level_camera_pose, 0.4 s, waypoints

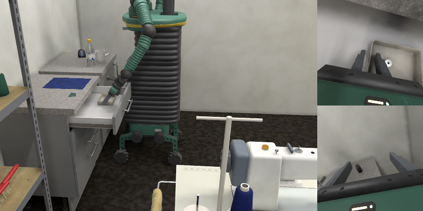R -295 517 2878, -98 7 16, 17 13 98, 110. L -367 859 1978, -60 80 4, 7 0 100, 29. Base. Camera 1557, 0 41 91, 100 -1 0
R426629969402507516517513598110 L408715745440580504507500600029 B500500500

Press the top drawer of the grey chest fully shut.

L408712744440580504507500600030
